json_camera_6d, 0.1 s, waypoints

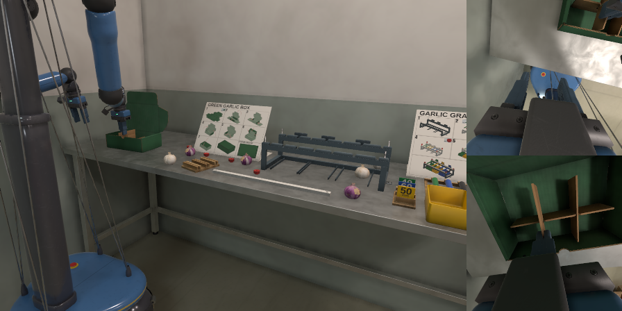R -595 -125 1690, 3 93 36, 90 12 -41, 2. L -766 -179 1575, 7 89 45, 90 13 -41, 55. Base. Camera 435, 1 -96 -27
{"right": {"position": [-0.595, -0.125, 1.690], "rotation": [0.424, -0.338, 0.840, 0.905, 0.123, -0.407], "gripper": 0.002}, "left": {"position": [-0.766, -0.179, 1.575], "rotation": [0.423, -0.438, 0.793, 0.903, 0.132, -0.409], "gripper": 0.055}, "base": [0.000, 0.000, 0.000]}

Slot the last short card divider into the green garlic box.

{"right": {"position": [-0.595, -0.116, 1.693], "rotation": [0.424, -0.339, 0.840, 0.905, 0.124, -0.407], "gripper": 0.000}, "left": {"position": [-0.766, -0.179, 1.575], "rotation": [0.423, -0.437, 0.794, 0.903, 0.131, -0.409], "gripper": 0.055}, "base": [0.000, 0.000, 0.000]}
